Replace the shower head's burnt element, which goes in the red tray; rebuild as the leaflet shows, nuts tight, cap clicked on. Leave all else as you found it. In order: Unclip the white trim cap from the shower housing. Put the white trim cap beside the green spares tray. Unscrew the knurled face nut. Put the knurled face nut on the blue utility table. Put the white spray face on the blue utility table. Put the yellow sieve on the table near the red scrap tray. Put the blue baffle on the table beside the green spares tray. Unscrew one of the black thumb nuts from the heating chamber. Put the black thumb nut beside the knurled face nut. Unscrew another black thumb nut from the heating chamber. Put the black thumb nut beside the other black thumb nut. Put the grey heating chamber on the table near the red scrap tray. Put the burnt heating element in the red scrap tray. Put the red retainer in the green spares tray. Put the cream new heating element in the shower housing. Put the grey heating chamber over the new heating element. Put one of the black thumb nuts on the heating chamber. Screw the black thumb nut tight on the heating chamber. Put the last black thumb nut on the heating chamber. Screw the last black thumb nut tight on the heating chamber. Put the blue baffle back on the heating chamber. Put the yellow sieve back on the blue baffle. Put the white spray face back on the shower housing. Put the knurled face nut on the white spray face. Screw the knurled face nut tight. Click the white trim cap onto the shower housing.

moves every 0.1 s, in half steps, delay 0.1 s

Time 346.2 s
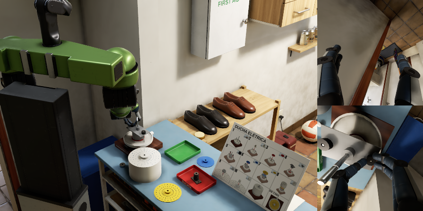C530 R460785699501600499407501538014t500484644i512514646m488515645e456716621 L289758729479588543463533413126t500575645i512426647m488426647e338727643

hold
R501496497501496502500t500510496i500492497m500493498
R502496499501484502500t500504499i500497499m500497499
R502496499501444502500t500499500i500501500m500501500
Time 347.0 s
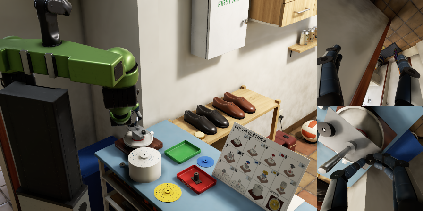C530 R460785699499600499400499500019t500481645i512517646m488517645e456723614 L289758729479588543463533413126t500575645i512426647m488426647e338727643

R502498496502354499500t500503500i500497500m500498501
R503496498503388498500
R503496498503432498500t500503501m500497501
R503498498503476501500t500501500i500499500m500499500
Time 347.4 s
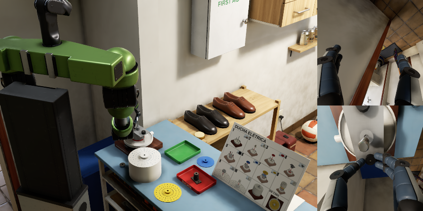C530 R460785699500600498428499430019t500481645i512517646m488518646e459734602 L289758729479588543463533413126t500575645i512426647m488426647e338727643

R502500496503512501500t500505498i500495498m500496498
R502500496501560502500t500511495i500490496m500492496
R502500496500602500500t500512495i500489496m500490496
R502498496500632500500t500512495i500489496m500490496
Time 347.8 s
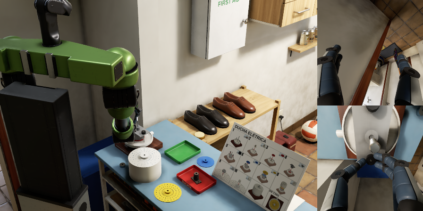C530 R460785699500600500430500428016t500483645i512516646m488517646e459734601 L289758729479588543463533413126t500575645i512426647m488426647e338727643

R501496494499646498500t500512495m500490497
R500496496501650497500t500513495
R501496497500646496500
R502496496500608496500
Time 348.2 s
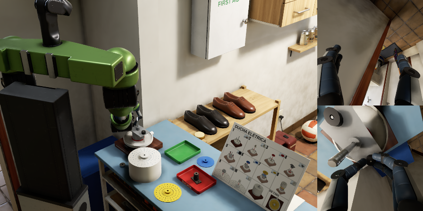C530 R460785699499600500400499493013t500484644i512513645m488516645e456725612 L289758729479588543463533413126t500575645i512426647m488426647e338727643

R502494496498564497500
hold
R502496499500512500500
hold
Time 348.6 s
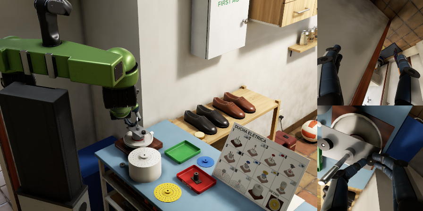C530 R460785699501600499407501537013t500484644i512513645m488516646e456716621 L289758729479588543463533413126t500575645i512426647m488426647e338727643

R502496499
hold
Rt500510496i500494498m500492497
Rt500503499i500498499m500497499
Rt500499500i500501500m500501500
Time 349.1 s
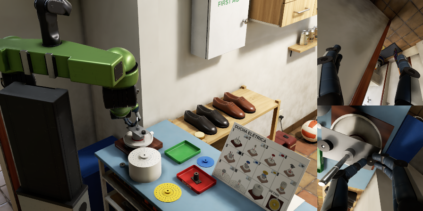C530 R460785699501600499408501539015t500483644i512513645m488517646e456715621 L289758729479588543463533413126t500575645i512426647m488426647e338727643

Rt500498500i500502500m500502500
Rt500497500i500504500m500503500
Rt500496500i500505500m500504500
Rt500493501i500509501m500505501
Rt500495501i500510501m500505501
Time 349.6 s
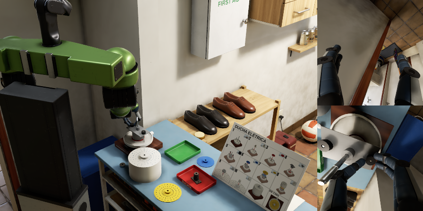C530 R460785699501600500408501540022t500479644i512518646m488520646e456715621 L289758729479588543463533413126t500575645i512426647m488426647e338727643

Ri500507501
Ri500503501m500502500
R501494494501498502500t500499500
R502474496508494502500i500499500
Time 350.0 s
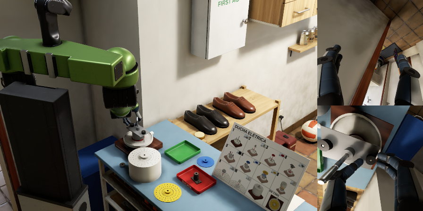C530 R460785699500600500408500540032t500475645i512525647m488524647e456715621 L289758729479588543463533413126t500575645i512426647m488426647e338727643

R509450495515488502500
R535426488519486500500
R567418482521484499500
R603426476514490496500
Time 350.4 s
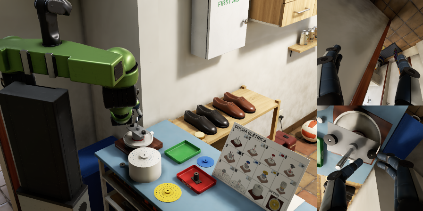C530 R462778699499600507406497534033t500475645i512525647m488524647e457721616 L289758729479588543463533413126t500575645i512426647m488426647e338727643

R625442474507494496500
R641456474500500496500
R647464475495504496500
R649468474492506495500
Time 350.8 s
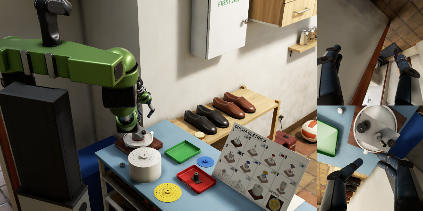C530 R481769695501599511405497531033t500475645i512525647m488524647e464728610 L289758729479588543463533413126t500575645i512426647m488426647e338727643

R649470474492508498500
R649476467490510499500
R647488461489512502500
R643506450489512502500
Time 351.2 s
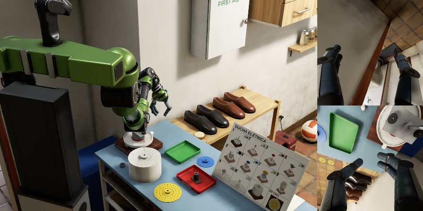C530 R504764692502600506406500535033t500475645i512525647m488524647e474727610 L289758729479588543463533413126t500575645i512426647m488426647e338727643

R638524441490512504500
R627542431492510502500
R617558423
R608568417496504500500
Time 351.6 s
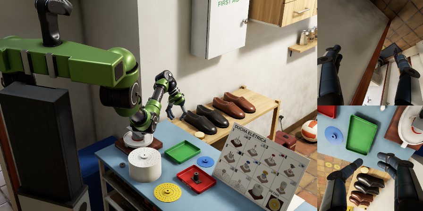C530 R525768683500600501409500541033t500475645i512525647m488524647e483727608 L289758729479588543463533413126t500575645i512426647m488426647e338727643

R605574414
R604576413500502500500
R602578414500502500500
R602580414
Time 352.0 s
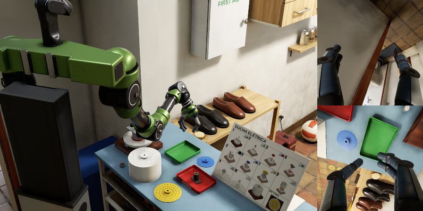C530 R542780670500600499409500542033t500475645i512525647m488524647e489732600 L289758729479588543463533413126t500575645i512426647m488426647e338727643

R600582418
R589586424
R577590434502502499500
R553584453
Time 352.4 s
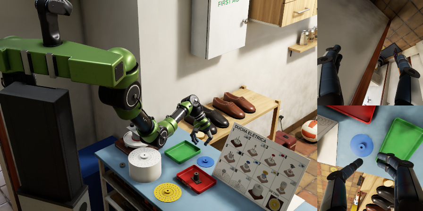C530 R557793657499600499410500543033t500475645i512525647m488524647e494735593 L289758729479588543463533413126t500575645i512426647m488426647e338727643

R533572470
R515548486
hold
hold
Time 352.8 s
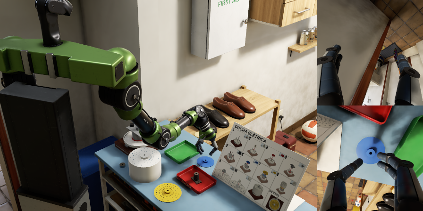C530 R562804653500600500410500543033t500475645i512525647m488524647e497735591 L289758729479588543463533413126t500575645i512426647m488426647e338727643

hold
R500500496
hold
R501502497
R501520497
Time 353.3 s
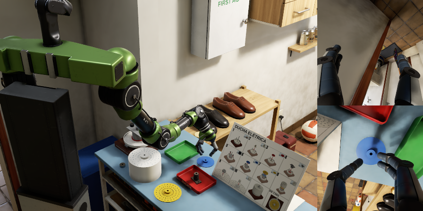C530 R562805653500600500410500543033t500475645i512525647m488524647e497735591 L289758729479588543463533413126t500575645i512426647m488426647e338727643

R500542500
R499552498
R499550498
R501538497
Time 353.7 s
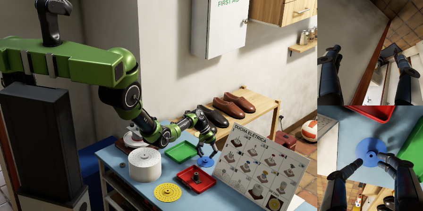C530 R562810653500600500410500544033t500475645i512525647m488524647e498734592 L289758729479588543463533413126t500575645i512426647m488426647e338727643

R501528497
R501520497
R501514497
hold
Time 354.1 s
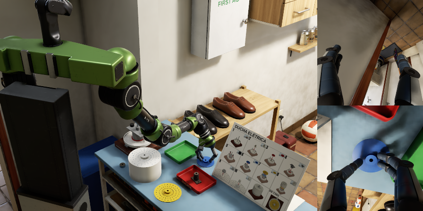C530 R562815653500600500410500543033t500475645i512525647m488524647e499733593 L289758729479588543463533413126t500575645i512426647m488426647e338727643

hold
hold
Rt500503500i500496500m500496500
Rt500504500i500495500
Rm500495500
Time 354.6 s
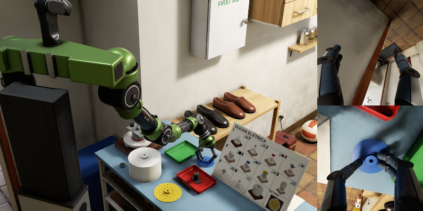C530 R562816653500600500410500543032t500475645i512524646m488524646e499732594 L289758729479588543463533413126t500575645i512426647m488426647e338727643

Rt500504500i500495500m500496500
Rt500504500i500496500m500496500
Ri500495500m500496500
Rt500504500i500501500m500496500
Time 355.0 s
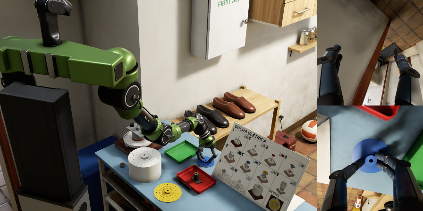C530 R562816653500600500410500544023t500479645i512519646m488519646e499732594 L289758729479588543463533413126t500575645i512426647m488426647e338727643

Rt500499500i500499500m500499500
Rt500505499i500496499m500496499
R500504496t500510496i500491497m500492497
Rt500513495i500489496m500490496
R500502496
R500500496t500512496i500490497m500490497
R500498496
R500496496
hold
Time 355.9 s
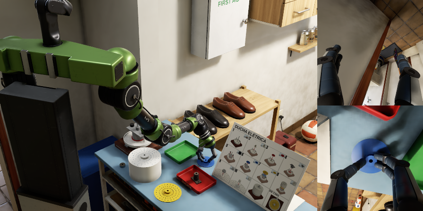C530 R562816653500600500410500544017t500483644i512517646m488517646e499733593 L289758729479588543463533413126t500575645i512426647m488426647e338727643

R501494497
R499492498
R499488498
R499482498
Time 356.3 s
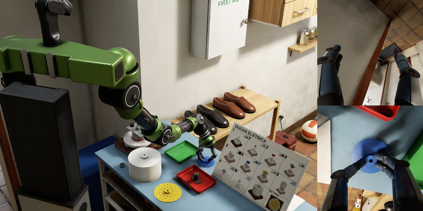C530 R562815653500600500410500543017t500483644i512517646m488517646e499733593 L289758729479588543463533413126t500575645i512426647m488426647e338727643

R501476497
R501470497
R500468496
R501474497
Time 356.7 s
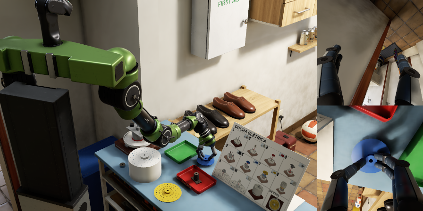C530 R562812653500600500410500543017t500483644i512517646m488517646e498734592 L289758729479588543463533413126t500575645i512426647m488426647e338727643

hold
hold
hold
hold
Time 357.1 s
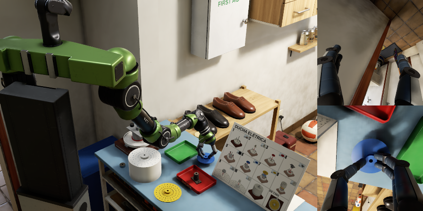C530 R562809653500600500410500543017t500483644i512517646m488517646e497734591 L289758729479588543463533413126t500575645i512426647m488426647e338727643

R485490502500498500500
R469478510500496500500
R440464521500492500500
R419450529500488500500
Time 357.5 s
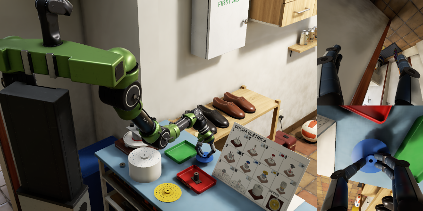C530 R560808654500600500409500542017t500483644i512517646m488517646e496735591 L289758729478588543463533413126t500575645i512426647m488426647e338727643

R402440535500484500500
R392434538500480500500
R387430541500478500500
R385430543501474502500
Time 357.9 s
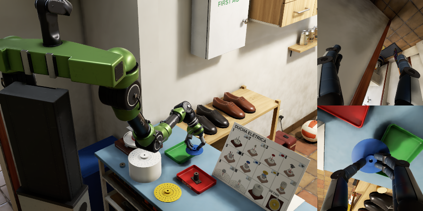C530 R545799660501600500406501534017t500483644i512517646m488517646e489738589 L289758729478588543463533413126t500575645i512426647m488426647e338727643

R385428543501472502500
R384430541499472503500
R385428543499472503500
R384430541499470503500
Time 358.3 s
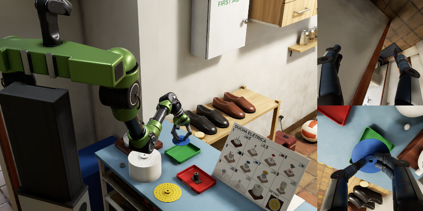C530 R527788667500600500402500520017t500483644i512517646m488517646e481740589 L289758729479588543463533413126t500575645i512426647m488426647e338727643

R387428541501470502500
R387430541501470502500
R387428541500470500500
R385428543498470501500
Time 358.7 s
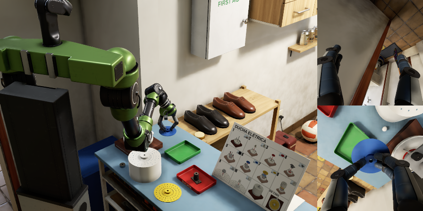C530 R509777674500600500400500504017t500483644i512517646m488517646e475740591 L289758729479588543463533413126t500575645i512426647m488426647e338727643

R385428543498472501500
R384430541499472503500
R384430541501474502500
R386432540501476502500
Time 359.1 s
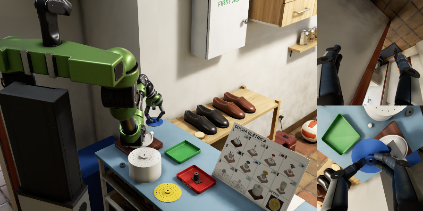C530 R491766681500600499401500489017t500483644i512517646m488517646e470738596 L289758729479588543463533413126t500575645i512426647m488426647e338727643

R390444539501480502500
R398462537501484502500
R421492528501488502500
R448516518500492500500
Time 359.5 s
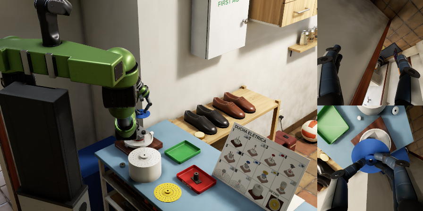C530 R473758688500600500402500478017t500483644i512517646m488517646e463733603 L289758729479588543463533413126t500575645i512426647m488426647e338727643

R474524507
hold
R499506498501498502500
R501500497
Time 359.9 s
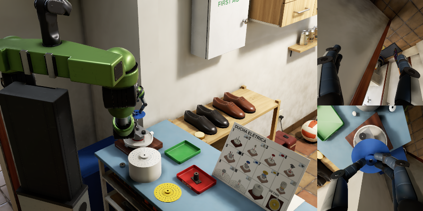C530 R469761690500600500403500476017t500483644i512517646m488517646e460732604 L289758729479588543463533413126t500575645i512426647m488426647e338727643

hold
hold
R502504496
R504510495
R504514495
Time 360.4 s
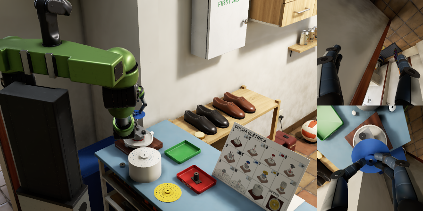C530 R468761690499600500403499475017t500483644i512517646m488517646e460733604 L289758729479588543463533413126t500575645i512426647m488426647e338727643

R504514495
R502512496
R501512497
R501510497
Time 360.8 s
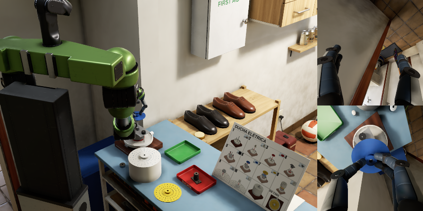C530 R469763690499600500403499475017t500483644i512517646m488517646e460733603 L289758729479588543463533413126t500575645i512426647m488426647e338727643

R501508497
hold
hold
hold
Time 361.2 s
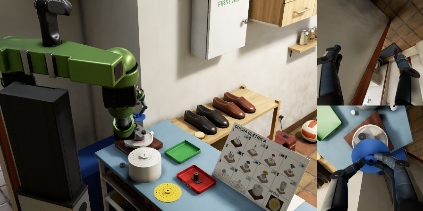C530 R469765690499600500403499475017t500483644i512517646m488517646e460733602 L289758729479588543463533413126t500575645i512426647m488426647e338727643

hold
R501512497
R501524497
R501536497
R502538496
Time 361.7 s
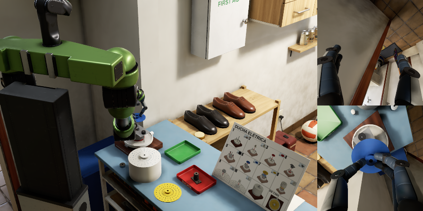C530 R469766690499600500403499475017t500483644i512517646m488517646e461734602 L289758729479588543463533413126t500575645i512426647m488426647e338727643

R502528496
R502516496
hold
hold
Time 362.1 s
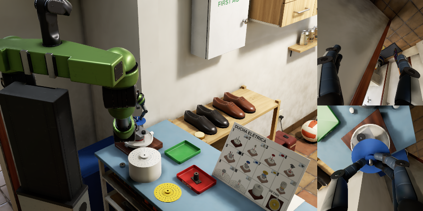C530 R469771690499600500403499475017t500483644i512517646m488517646e461734601 L289758729479588543463533413126t500575645i512426647m488426647e338727643

hold
hold
R501512497
R501524497
R501534497
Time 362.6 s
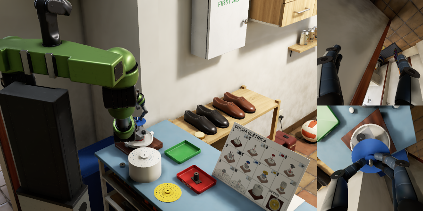C530 R469772690499600500403499475017t500483644i512517646m488517646e461735601 L289758729479588543463533413126t500575645i512426647m488426647e338727643

R501534497
R501530497
R501524497
R501518497
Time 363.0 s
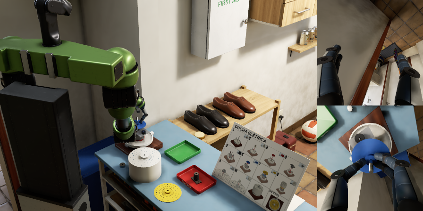C530 R469777690499600500403499475017t500483644i512517646m488517646e461735600 L289758729479588543463533413126t500575645i512426647m488426647e338727643

R502512496
R502508496
hold
hold
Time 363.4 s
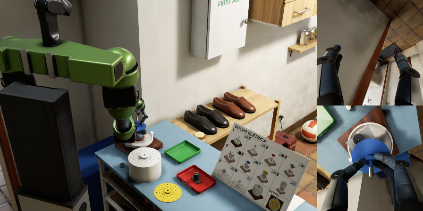C530 R469780690499600500403499475017t500483644i512517646m488517646e461735600 L289758729479588543463533413126t500575645i512426647m488426647e338727643

hold
Rt500505498i500495498m500495498
Rt500500501i500499500m500499500
Rt500498500i500502500m500502500
Rt500497500i500503500m500503500
Rt500496500i500504500m500504500
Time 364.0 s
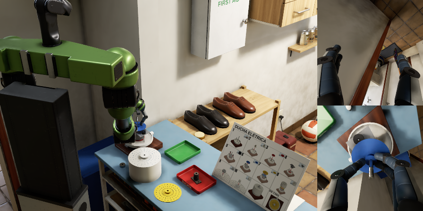C530 R469780690499600500403499475020t500481645i512519646m488518646e461735600 L289758729479588543463533413126t500575645i512426647m488426647e338727643

Rt500495500i500505500m500506500
Rt500493500i500506500m500506500
Rt500493501m500506501
Rt500494501i500504500m500505500
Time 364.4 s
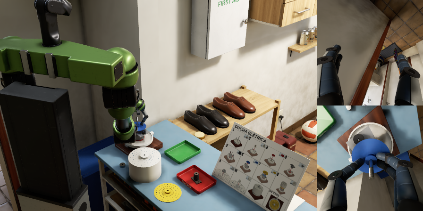C530 R469780690499600500403499475030t500476644i512523646m488523646e461735600 L289758729479588543463533413126t500575645i512426647m488426647e338727643

Ri500502501m500504501
R501488497t500501500i500499500m500499500
R501464497t500508498i500494499m500493499
R501430497t500514496i500490497m500488497
